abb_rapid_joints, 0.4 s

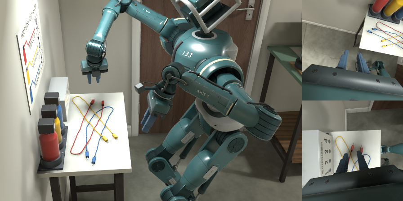R joints 122 23 -127 99 -73 85 -30, 462 -185 143, 1 -39 -92, -100 -4 0, 27. L joints 2 96 25 129 99 -87 32, 367 340 248, 39 -6 -92, -17 -99 -1, 27. Torso joints 331. Base. Camera 645 1280 966, -25 -81 -53, -96 28 3
T_ROB_R: MoveAbsJ [122.3,22.8,-127.3,98.6,-73.5,85.0,-29.7], vmax, fine, tool0;
T_ROB_R: g_MoveTo 26.7;
T_ROB_L: MoveAbsJ [1.5,95.9,25.4,129.0,99.5,-87.3,32.1], vmax, fine, tool0;
T_ROB_L: g_MoveTo 27.1;
Set_torso [330.6];
Set_base [0.0,0.0,0.0];

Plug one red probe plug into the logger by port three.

T_ROB_R: MoveAbsJ [112.8,21.4,-126.2,90.1,-74.8,90.6,-16.8], vmax, fine, tool0;
T_ROB_L: MoveAbsJ [1.5,96.0,25.4,129.0,99.6,-87.3,32.1], vmax, fine, tool0;
Set_base [-0.1,0.3,0.0];
